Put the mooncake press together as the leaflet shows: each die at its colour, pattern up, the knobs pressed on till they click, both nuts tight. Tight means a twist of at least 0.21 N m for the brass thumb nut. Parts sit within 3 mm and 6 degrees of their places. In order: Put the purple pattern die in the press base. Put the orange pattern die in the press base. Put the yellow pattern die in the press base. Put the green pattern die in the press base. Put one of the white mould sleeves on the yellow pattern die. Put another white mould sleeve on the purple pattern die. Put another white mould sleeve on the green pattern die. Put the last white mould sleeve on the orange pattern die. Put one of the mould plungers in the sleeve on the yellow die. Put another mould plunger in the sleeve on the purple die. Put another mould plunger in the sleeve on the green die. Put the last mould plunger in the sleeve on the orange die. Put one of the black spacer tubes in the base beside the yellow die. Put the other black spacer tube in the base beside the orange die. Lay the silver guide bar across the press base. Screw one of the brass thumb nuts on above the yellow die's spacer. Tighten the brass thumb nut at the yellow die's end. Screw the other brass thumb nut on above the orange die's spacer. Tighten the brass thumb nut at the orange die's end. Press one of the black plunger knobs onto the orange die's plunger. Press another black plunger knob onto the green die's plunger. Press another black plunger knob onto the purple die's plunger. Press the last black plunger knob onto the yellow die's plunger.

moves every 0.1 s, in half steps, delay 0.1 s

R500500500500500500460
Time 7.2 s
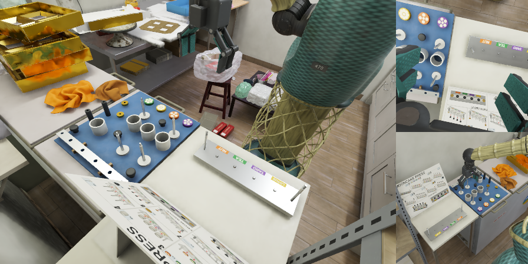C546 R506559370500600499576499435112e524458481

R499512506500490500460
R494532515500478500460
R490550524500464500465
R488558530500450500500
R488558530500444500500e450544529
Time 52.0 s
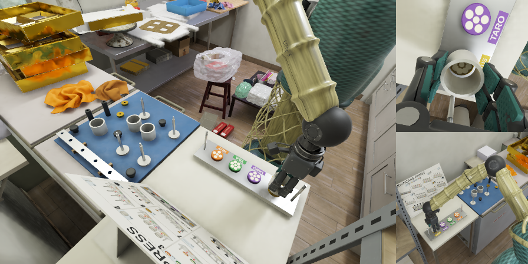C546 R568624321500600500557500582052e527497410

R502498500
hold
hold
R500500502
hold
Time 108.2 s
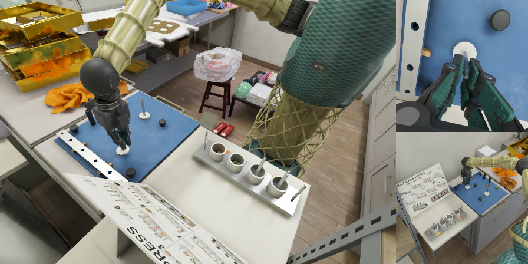C546 R442621353500600500558500582009e488519456

R560452492
R585460488
R598468485
R602476486e514464501
R602478486e515468500
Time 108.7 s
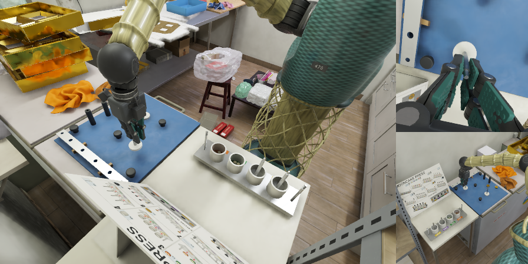C546 R461611350499600499558501582009e491508459

R602478486e518466494
R602476486e521462491
R603476484e522464487
R602476486e522466485
R602478486e525466482
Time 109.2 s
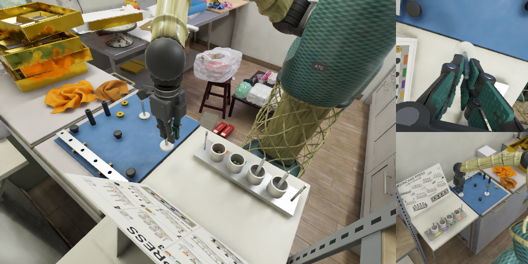C546 R488605347499600499558501582009e497498457

R602478486e526468480
R603480484e527470476
R605484485e528472472
R604490487
R602492486
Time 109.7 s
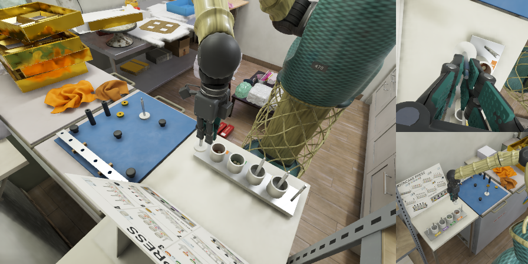C546 R516600343499600500558501582009e504490450

R603498484
R602504486e533484459
R581516489e524496463
R545534495e510508469
R517536498e501514480
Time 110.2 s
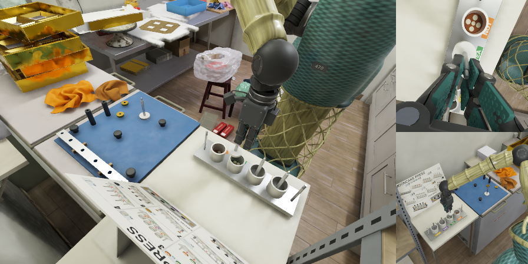C546 R541602340499600500558501582009e512486440

hold
R500504500
hold
hold
hold
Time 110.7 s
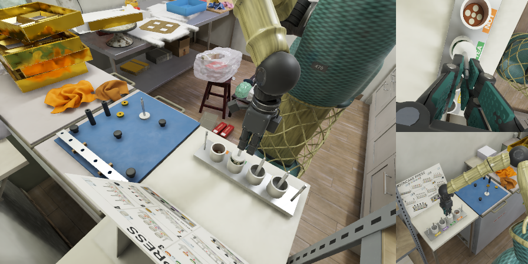C546 R542606340500600499558500582009e512487439

hold
R500500500
hold
hold
R500504498
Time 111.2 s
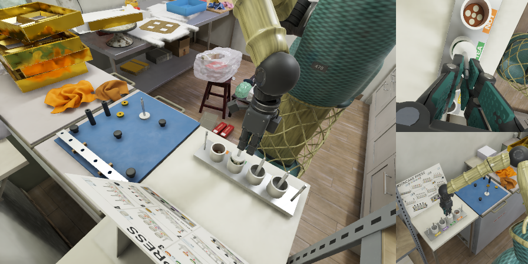C546 R541606340500600500558500582009e512488439

R501508496
R500512498
R500512500
R502508500
hold
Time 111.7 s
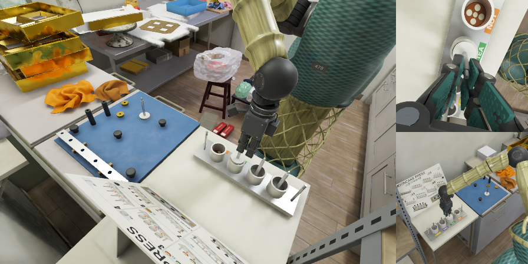C546 R541609339500600500558500582009e512489437

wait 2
R500500500
R500502500
R500516500
R500530500
R500536500
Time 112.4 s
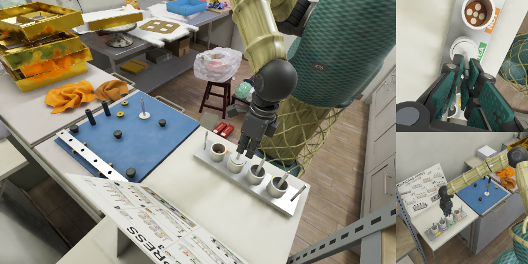C546 R541612339500600500558500582009e512490436

R502534500
R502520500e496512493
hold
hold
R500504500500500498521
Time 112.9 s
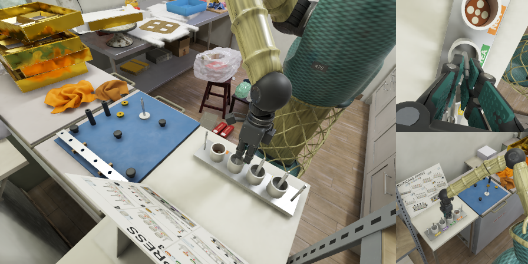C546 R542617339500600499558501582009e511492434

hold
hold
hold
R502494500
R502478500
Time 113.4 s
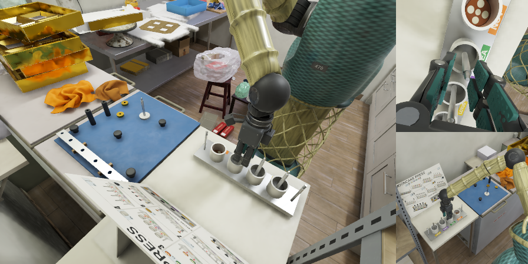C546 R541617339500600500558500582030e511492434

R500458500
R500428500e506470526
R493412504e503466538
R468426523e488474555
R438456542e473490567
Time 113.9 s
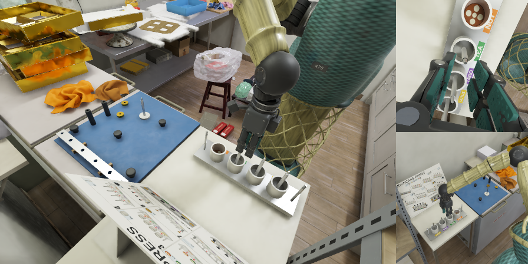C546 R540601340500600499558500582030e511485444

R418484556e465504574
R411500558e463512573
R411504560e464514571
R413504559e466514572
R415506561e468518570
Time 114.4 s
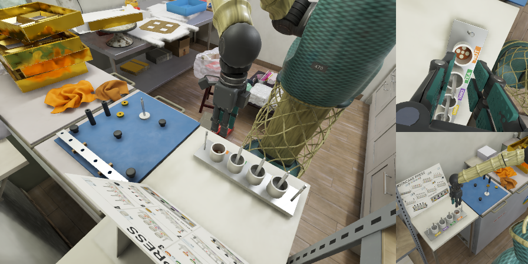C546 R518598355501600499558500582030e501488464

R413506561e470520569
R413506561e475520568
R413506559e477522566
R413506559e480522565
R413504559e482522564
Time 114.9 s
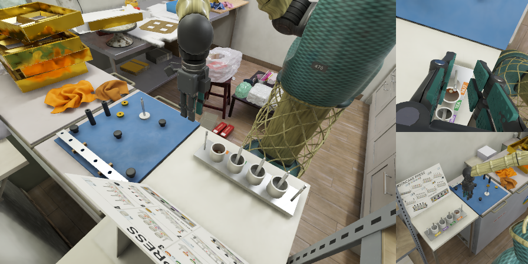C546 R494600371501600499557500582030e494494483

R413504559e483524562
R413504561e485524560
R411506560e486526556
R413508559e488526555
R416512557e488528547
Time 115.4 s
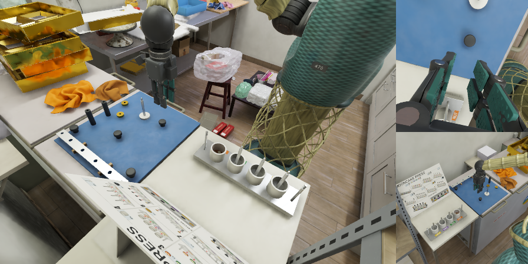C546 R470602388501600499558500582030e489501500

R420518554e490528541
R433520545e491524529
R451520533e493520519
R475514517
R495504505
